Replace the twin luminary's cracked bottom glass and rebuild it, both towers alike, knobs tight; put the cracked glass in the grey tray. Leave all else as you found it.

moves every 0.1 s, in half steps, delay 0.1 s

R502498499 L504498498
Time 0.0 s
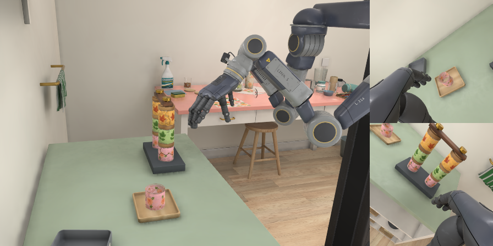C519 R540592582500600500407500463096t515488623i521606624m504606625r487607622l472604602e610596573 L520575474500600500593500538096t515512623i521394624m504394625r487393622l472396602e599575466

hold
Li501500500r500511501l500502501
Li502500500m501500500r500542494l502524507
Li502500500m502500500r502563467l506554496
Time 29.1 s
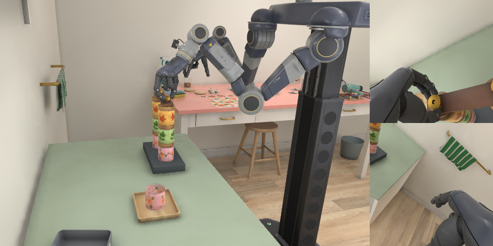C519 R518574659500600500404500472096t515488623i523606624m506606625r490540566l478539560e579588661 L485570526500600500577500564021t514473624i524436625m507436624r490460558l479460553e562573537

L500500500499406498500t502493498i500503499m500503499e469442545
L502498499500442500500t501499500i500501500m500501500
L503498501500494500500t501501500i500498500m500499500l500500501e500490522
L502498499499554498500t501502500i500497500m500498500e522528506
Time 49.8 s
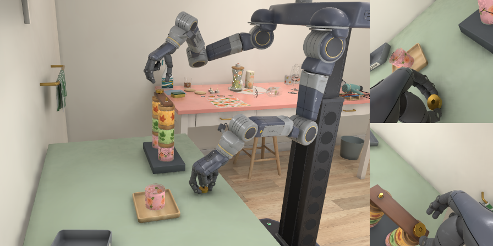C519 R477561555500600500409500458042t515518624i524575626m506575625r490540566l479539560e516547634 L518634481501600504596498526022t515473624i523436625m506436625r490458556l478459551e608597524

Re503514492 Lm500505498r500499500
Re511538474
R503500501501498502500e519552457
R502500499e523554451
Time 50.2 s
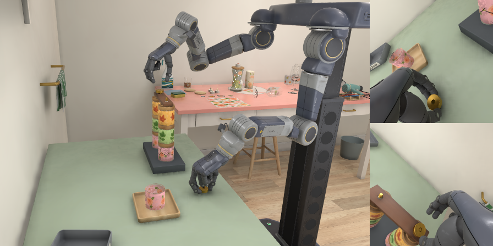C519 R477560555500600500409500458042t515518624i524575626m506575625r490540566l479539560e517550631 L518634481501600504596498526022t515473624i523436625m506436625r490457556l478459551e608598524

R502500499500500500500e524548449
R503500501e524542449
Re526536448
Re528532447
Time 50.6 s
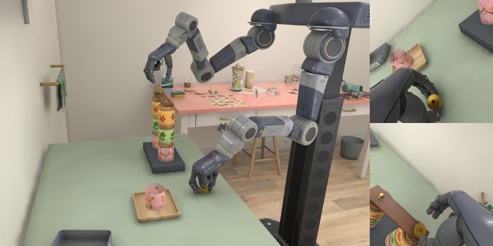C519 R477561555500600500409500458042t515518624i524575626m506575625r490540566l479539560e523561620 L518634481501600504596498526022t515473624i523436625m506436625r490457556l478459551e608597524

Re528528447
Re530524446
Re530518446
Re523512462
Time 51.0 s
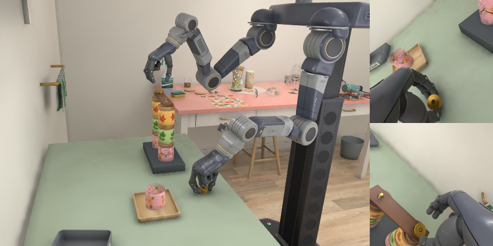C519 R477561555500600500409500458042t515518624i524575626m506575625r490540566l479539560e529568609 L518634481501600504596498526022t515473624i523436625m506436625r490457556l478459551e608598524

hold
hold
hold
R502510504500542500500 Lt500492498i500503499m500503499
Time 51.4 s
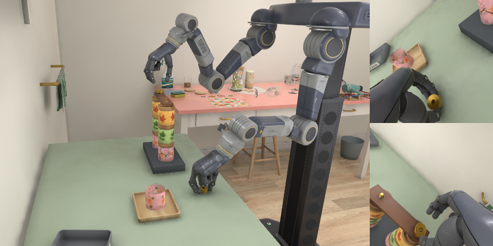C519 R477561555500600500409500457042t515518624i524575626m506575625r490540566l479539560e532569604 L518634481501600504596498526022t515473624i523436625m506436625r490457556l478459551e608597524

R502522504500582500500 L503500501500498500500t500499500i500501500m500501500
R503526501500596500500 Lt500501500i500499500m500499500
R503522501501596502500 L503496501500502500500
R501518502501588502500e513480447 L500490500t500501500i500498500m500498500
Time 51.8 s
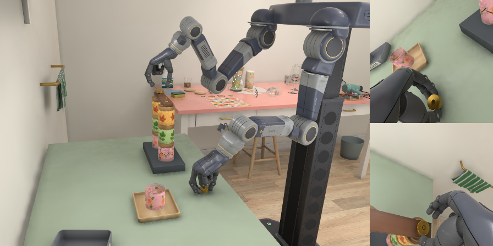C519 R477565556501600500401501514042t515518624i524575626m506575625r490540566l479539560e534569599 L519634481501600504596498527025t515475624i524434626m506435625r490457556l478459551e608597524

R499514503500578500500e535482423 L500484500t500502500i500497500m500497500
R502512504500578500500t500502500i500499500m500499500e557472398 L500474500t500508500i500492500m500492500r500502502l501501502
R503514503500588500500t500507499i500497499m500497499r500500499l500500499e561450392 L503460501t500506500r500502506l501502505
R504512500503574501500t500507500i500493500m500493500r500500501l499500500e542440415 L502448499r500500505l500501504
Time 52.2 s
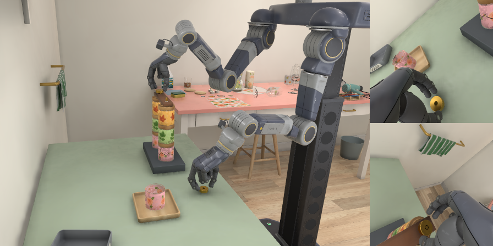C519 R477569556500600499429501570040t515519624i524575625m506574625r490540566l479539560e542565582 L518630481501600504597498526035t515479624i524429626m506429625r490459557l478459552e607597524

R506508498503536501500t500511500i500488500m500488500r500500501l500499500e519464457 L500444500r500501503l500501502
R503502501500510500500t500506500i500492500m500493500l500500501 L499448503t501500500r500500502l500500502
Ri500500499m500499499r500500499l501500500 L502462504r500500502
Rt501508498i499499499m500498498r500500497l501501498 L502478504r500500502
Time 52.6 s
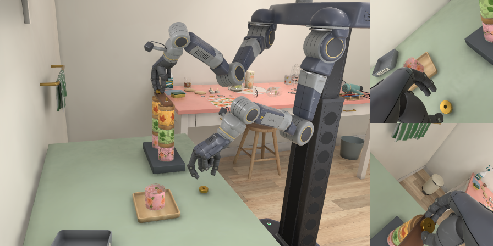C519 R477570555500600500449500586024t515527625i524566626m506566626r490540567l479539560e548557571 L518619480501600504597498526040t515481624i524426626m506426625r490459562l478461556e603597523

Rt501513496i499497499m500496498 L503490501r500500502l500500502
Ri499496499r500500497l501500497 Lr500500502
Rt501513496i499493498m500494498r500500497l500500497 Lr500500502
Rt501512497m500493498r500500497 Ll501500501
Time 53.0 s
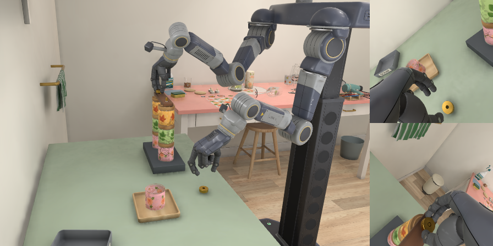C519 R478570555500600500449500586023t515529624i523567625m506567625r490540563l479539557e548557571 L518617480501600504597498526040t515481624i524426626m506426625r490459565l478461558e602596522

Rr500500497l500500498
Rr500500497l500501498
L500498504
Rm500495499r500501497l500501498 L499498507
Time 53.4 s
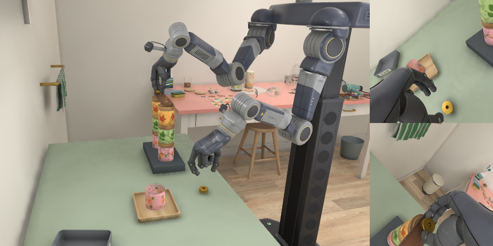C519 R477570555500600500449500586022t515529624i523566625m506566625r490540559l479540554e548557571 L518617480501600504597498526040t515481624i524426626m506426625r490459566l479461559e602596522

hold
hold
Rm500495498r500501499l500501498
hold
R501498502500474500500t502517495i499492498m500493497r499501499e518514497
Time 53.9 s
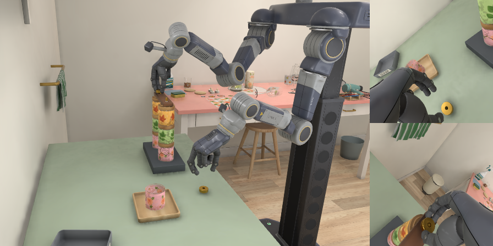C519 R477570555500600500449500586023t515529624i523566625m506566625r490541557l478541551e548557571 L518617481501600504597498526040t515481624i524426626m506426625r490459566l479461559e602596523

R501500502500430500500t502519494r499502499e547542498
R502500504500400500500m500493497
R502500504501392502500
R500502504501390502500e516548532
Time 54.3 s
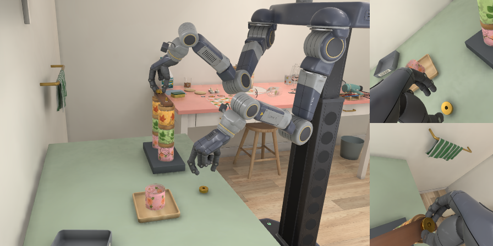C519 R478570555501600500411501546022t516529624i523566625m506565625r490543556l478542551e555565572 L518617481501600504597498526040t515481624i524426626m506426625r490459566l479461559e602596523

R499500503500390500500
R499500503500416500500
R499500503498460501500
R499500503498490501500t500519494m500494498
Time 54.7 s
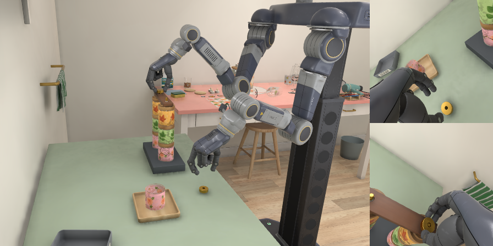C519 R478570556500600500402500480022t516529624i523566625m506565624r490543556l478542551e556572578 L518617481501600504597498526040t515481624i524426626m506426625r490459566l479461559e602596522

hold
R501500502500500500500
hold
hold
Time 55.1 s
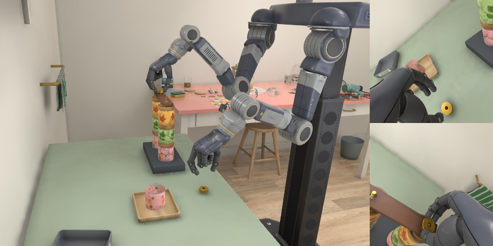C519 R478570556499600500403499478022t516529624i523566625m506565624r490543556l478542551e556573579 L518617481501600504597498526040t515481624i524426626m506426625r490459566l479461559e602596522

R499500503501456497500t499518494
R498502501501412497500t498517495
R499502503500396500500
R499500503500394500500
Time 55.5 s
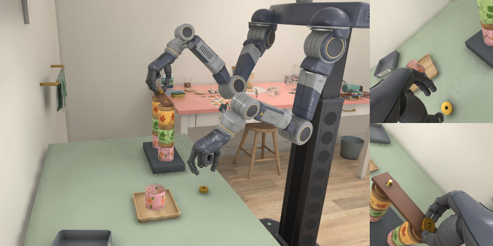C519 R478570556500600501420500440022t515529624i523566625m506565624r490543556l478542551e552572581 L518617481501600504597498526040t515481624i524426626m506426625r490459566l479461559e602596522

R499500503499392498500t500517495i500493498m500495499
R501502502499396498500e438454517
R501502502499410498500
R500500500499422498500
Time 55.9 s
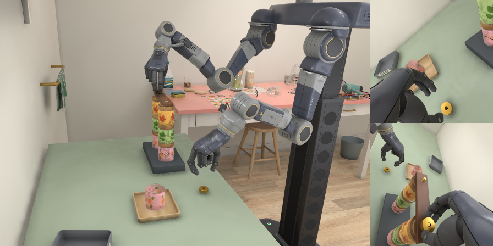C519 R477570556499600500486500401022t515529624i524566625m506565625r490543556l478542551e539565586 L518617481501600504597498526040t515481624i524426626m506426625r490459566l479461559e602597522

R500500500499430498500t499513497i499495499m500496499e452460531
R502500499500452500500t499505499i499498500m500499500e460476539
R503498501500480500500t500499500i500501500m500501500e475492532
R503498501501532497500t500498500i500502500m500502500
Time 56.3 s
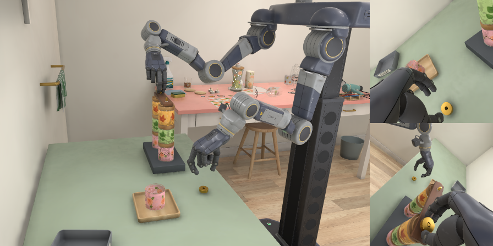C519 R477570556499600500528500404023t516528624i524567625m506565625r490543556l478542551e530558592 L518617481501600504597498526040t515481624i524426626m506426625r490459566l479461559e602596522

R503496501501582497500t500497500i500503500m500503500
R504494500500604500500t500497500i500503500m500504500
R505494502500608500500i500501500
R505496502500610500500t500498500i500499500
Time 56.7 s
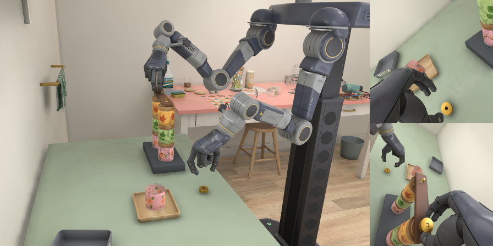C519 R477569556500600500469500405030t515525624i524570625m506569625r490543556l478542551e536567592 L518617481501600504597498526040t515481624i524426626m506426625r490459566l479461559e602596522

R503498501500610500500i499500500m500501500r500499502l500499501
R502500499500610500500m500501500r500498506l501498505
R502500499500610500500t500499500i500502500r500499504l500499504
R502498499502610499500r500499503l501499506
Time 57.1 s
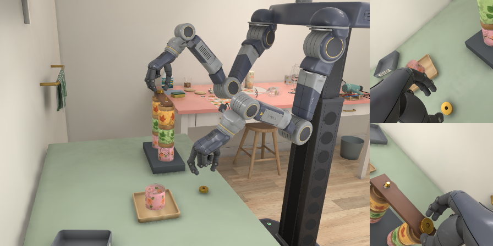C519 R477569556500600499409500459032t515523624i524570625m506571625r490541560l478540554e548575588 L518617481501600504597498526040t515481624i524426626m506426625r490459566l479461559e602596522

R503498501502610499500t500504500i500498500m500497500r500499506l501499505
R501500502502610499500t500505500i500493500m500495500
R500502500502610499500t500505500i500496500
R501502502502610499500t500499500i500496500m500495500e499432440
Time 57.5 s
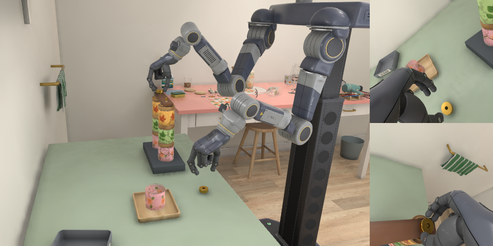C519 R477569556500600499409501541026t515526624i524567625m506567625r490540566l479539559e551571580 L518617481501600504597498526040t515481624i524426626m506426625r490459566l479461559e602596522

R502502504501600502500t500501500i499500500m501500500e509418429
R504502498501526502500t502508498i499498499m500498499r500500499l500500499e537458448
R504502498500442500500t502516497i499495499m500496498r500500497l500500498e550520485
R504500505500402500500t502516496i500494498m500493497l501500497
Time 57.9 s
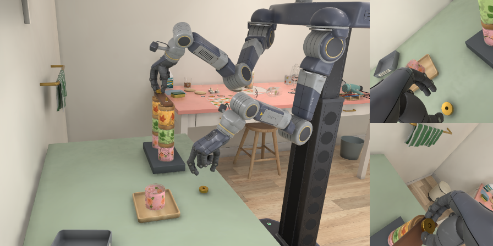C519 R477570555500600500431500573023t515528624i523565625m506566625r490540566l479539559e554558568 L518617481501600504597498526040t515481624i524426626m506426625r490459566l479461559e602596523

R502500506500392500500i499493498m500492497r500500497
R500500504500392500500t499514496r500500497l501501497
R500500504500392500500
R500500504501392502500r500500497l500500498
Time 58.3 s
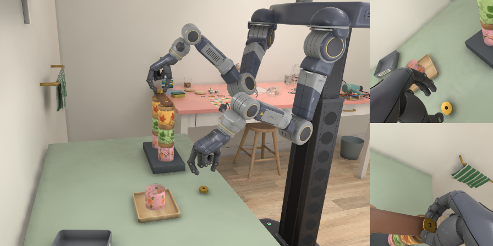C519 R478570555501600500400501501022t517529624i523564625m506565625r490540562l479540555e560569572 L518617481501600504597498526040t515481624i524426626m506426625r490459566l479461559e602596522

R500500504500390500500r500501497l500500498e463498520
R500500504498390501500
R499500503497392499500t498515495r500501497l500501498
R499500503499392498500
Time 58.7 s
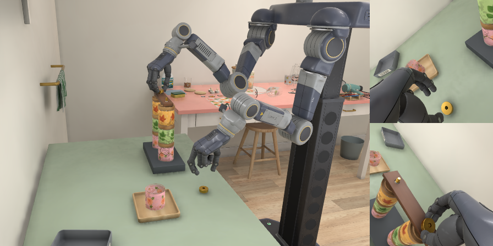C519 R478570555500600501431500427022t516528624i523564625m506565625r490541558l479540553e553569577 L518617481501600504597498526040t515481624i524426626m506426625r490459566l479461559e602596522

R499500503497394499500
R499498503497412499500t497516496i500494499m500494498r500501499l500501499
R499498503498434501500
R498498501500446500500
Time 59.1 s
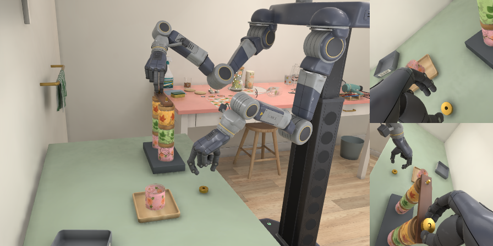C519 R478570556500600500495500400022t516528624i524564625m507565625r490542557l478541551e539562583 L518617481501600504597498526040t515481624i524426626m506426625r490459566l479461559e602596522

R498498501500450500500t497515496r500501499e453482548
R498500501499460498500t499507498i499498499m500497499r500501500e453494563
R499500503499474498500t501500500i500501500m500501500r500499500e467494546
R499498503499516498500t500499500i500502500m500502500r500499500
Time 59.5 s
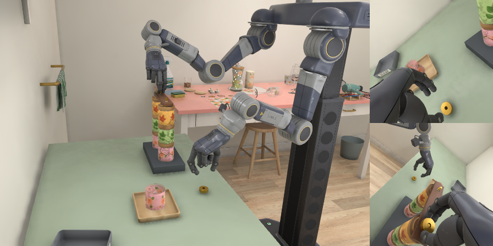C519 R478570556500600500528500404023t517528624i524564625m507565625r490542556l478542551e530558591 L518617481501600504597498526040t515481624i524426626m506426625r490459566l479461559e602596523

R500498500499570498500t499497500i500502500m500503500
R503496501500602500500t499496500i500503500m500504500
R505494502500610500500i500503500
R505494502500610500500t499498500i500503500r500500502l500499501
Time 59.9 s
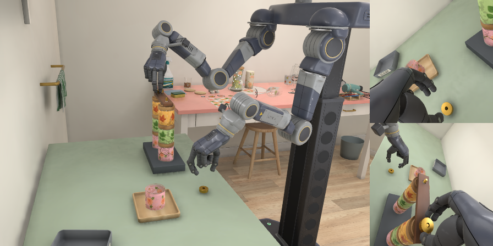C519 R477570556500600500474500403030t516524625i524568625m507569625r490541556l478542551e536566592 L518617481501600504597498526040t515481624i524426626m506426625r490459566l479461559e602597522

R503496501500608500500m500501500r500501504l500499504
R503498501500608500500r500499504l500499503
R503500501500610500500i500501500l501499505
R502498499500610500500r500498504l500500503
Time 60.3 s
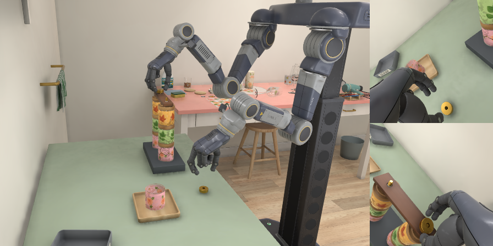C519 R477569556500600500411500454033t516523625i524570625m507571625r490541560l478540554e547574588 L518617481501600504597498526040t515481624i524426626m506426625r490459566l479461559e602597522

R502498499502610499500r500498503l500500503
R501500502502610499500r500500502
R501502502502610499500t499501500r500501503l501499502
R501502502502610499500t499506500i499496500m499495500l501499502e497438445
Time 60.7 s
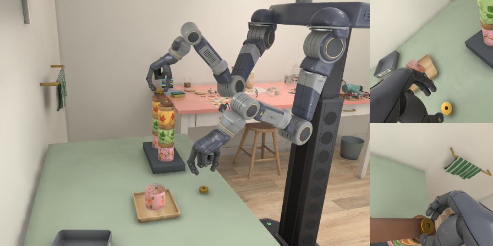C519 R477569556500600499406500535034t515523625i524571625m507571625r491540563l478540558e551571581 L518617481501600504597498526040t515481624i524426626m506426625r490459566l479461559e602597522

R501502502500610500500e504416431
R504500500501580502500t500501500i500496500m500495500e505426446
R504498500503534501500i500496500m500495500
Ri500496500m501500500
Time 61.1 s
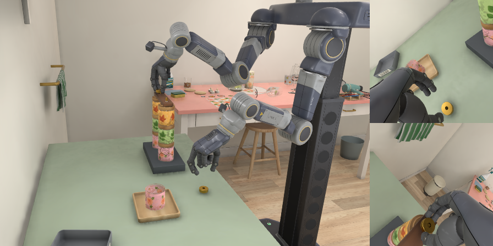C519 R477570555500600500448500586026t514526625i524567625m506567625r491540566l479539560e551557568 L518617481501600504597498526040t515481624i524426626m506426625r490459566l479461559e602596523

Rt501505499i500499500m500498499
Rt501512497i499497499m500496498r499500498l500500498
R502500499500472500500r499500497e520516496
R501500502500428500500i499496499l501500497
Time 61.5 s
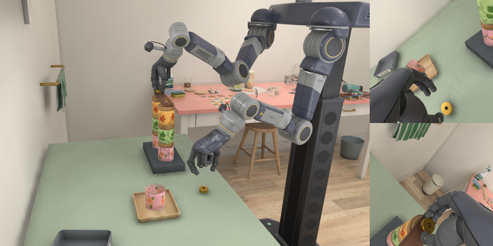C519 R477570556500600500446500584023t515528624i523566625m506565625r490540565l479539559e551555568 L518617481501600504597498526040t515481624i524426626m506426625r490459566l479461559e602596523

R502498504498400501500m500495498r500500497e538560519
R502498504498392501500t501510498i500494498r500500497l501501497
R501500502500392500500t501512497m500494498
R501500502501392502500r500500497l500500498
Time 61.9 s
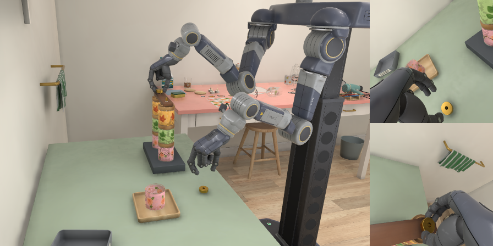C519 R478570556500600500404501527023t515528624i524566625m506565625r490540561l479540555e559567571 L518617481501600504597498526040t515481624i524426626m506426625r490459566l479461559e602596522

R501498502501392502500l500500498
R501498502500392500500i499495499r500501497l500500498
R501500502500392500500
R501500502500392500500t500512497r500501498l500501498
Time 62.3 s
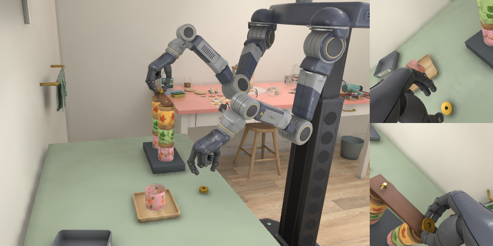C519 R477570556500600500415500448022t516528624i524565625m506565625r490540558l479540553e555571577 L518617481501600504597498526040t515481624i524426626m506426625r490459566l479461559e602596522

R501498502500392500500
R501500502499390498500
R503500501499406498500t499512497m500496499r500502499l500501499
R503498501499434498500
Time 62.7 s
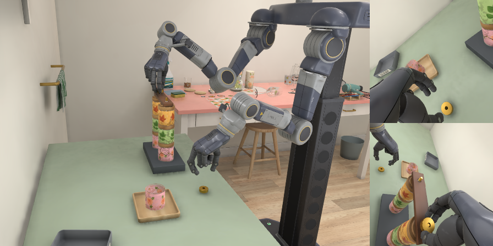C519 R477570556499600500479500402022t516528624i524565625m507564625r490541557l478541551e542565583 L518617481501600504597498526040t515481624i524426626m506426625r490459566l479461559e602596522

R501498502499450498500
R503500501500454500500
R503498501500456500500t499510498i499495499e461484540
R503498501500466500500t499504499i500498499m500498499e461492551
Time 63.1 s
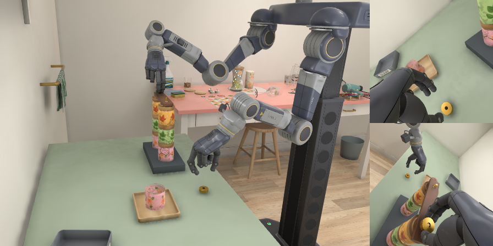C519 R477570556499600500518500402023t516528624i524565625m507564625r490543556l478542551e534559586 L518617481501600504597498526040t515481624i524426626m506426625r490459566l479461559e602596523

R501500502499482498500t500500499i500501500m500501500
R503498501499528498500t500498500i500502500m500502500e506520510
R503496501502578499500t500497500i500503500m500503500
R505496502500604500500t500496500i500504500m500504500
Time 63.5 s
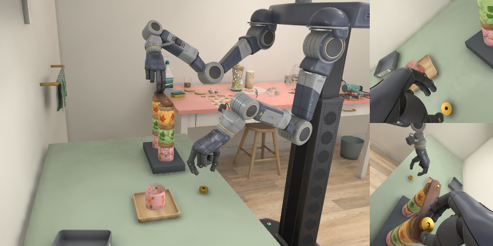C519 R477570556500600500511500401026t516526624i524567625m507566625r490543556l478542551e530560593 L518617481501600504597498526040t515481624i524426626m506426625r490459566l479461559e602597523

R505494502500610500500i500502500
R503496501500610500500i500501500m500503500r500499502l500499501
R502498499500610500500r500498504l500499504e553530476
R502500499500610500500i500501500r500499503l501498506
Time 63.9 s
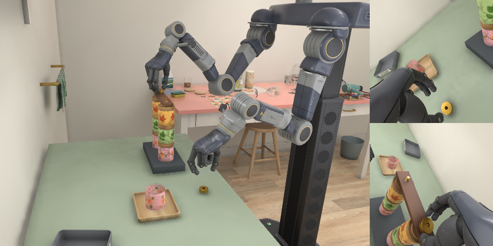C519 R477569556500600500434500425033t516523624i524570625m507570625r490542557l478541551e542572590 L518617481501600504597498526040t515481624i524426626m506426625r490459566l479461559e602597522

R503498501500610500500r500499506l500500504
R503498501502610499500t499500500l500500503
R501500502502610499500t499501500i500498500m500498500r500499506l501499504
R500502500502610499500t500509500i500496500m500495500
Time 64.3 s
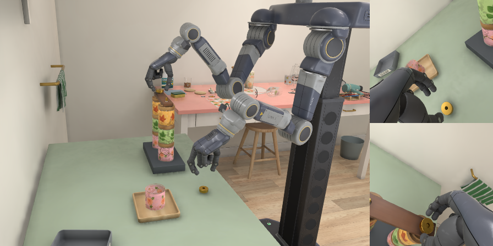C519 R477569556500600499400500498034t515523624i524571625m507571625r490540563l478540557e550574584 L518617481501600504597498526040t515481624i524426626m506426625r490459566l479461559e602597522

R502502499502610499500i500496500
R501502502502610499500t500503500i500495500m500495500e497434445
R500502504501604502500t500497500i500495500m499500500e506416430
R502502499500534500500i500495500m500501500e535452444
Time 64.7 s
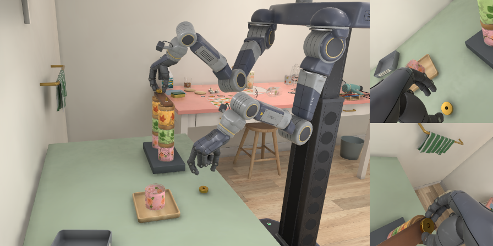C519 R477570556500600500431500573025t513526625i524566625m507565625r490540566l479539560e550564574 L518617481501600504597498526040t515481624i524426626m506426625r490459566l479461559e602596522

R504502498502448499500t502507499i499500500m500499500r500500499l500500499e549516482
R503502503502404499500t502511498i499498499m500495499r500500497l500500498
R504500505500392500500t502515497i499495498m500493498l501500497
R502500504500390500500t501513497i499494498r500500497
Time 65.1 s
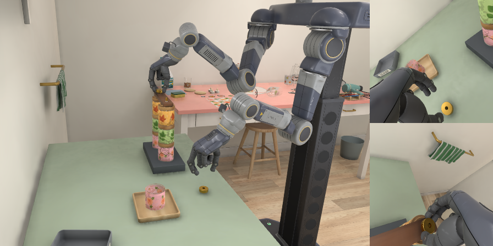C519 R477570555500600500409500542023t516527624i524565625m506566625r490540564l479539558e559564569 L518617481501600504597498526040t515481624i524426626m506426625r490459566l479461559e602597522

R501500502500392500500t499512497i499493498m500494498r500500497l501500497
R501500502500392500500r500500497e480510519
R501500502500392500500t498512497r500500497l500500498
R501500502500392500500r500500497l500500498
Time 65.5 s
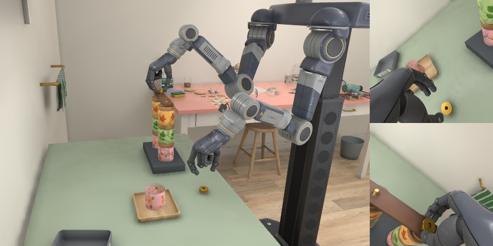C519 R477570555500600500407500463023t516528624i524565625m506565625r491540561l479539555e558570575 L518617481501600504597498526040t515481624i524426626m506426625r490459566l479461559e602597522

R502500504499390498500
R499500503497390499500r499501498l500501498
R499500503497394499500
R502498504500410500500
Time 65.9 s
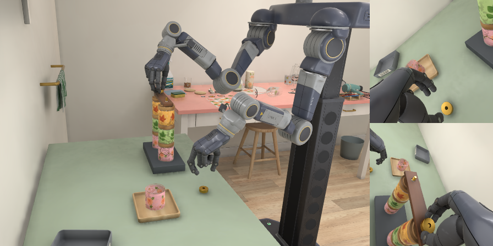C519 R477570555500600500464500407023t516527624i524565625m506565625r490540558l479540553e545566580 L518617481501600504597498526040t515481624i524426626m506426625r490459566l479461559e602597522

R501500502500430500500r500501499l500501499
R501498502499442498500e457470527
R501498502499448498500t498511497i499495499m500496498r500501499e450482556
R501500502500460500500t499505499i500498499m500498499e456492560
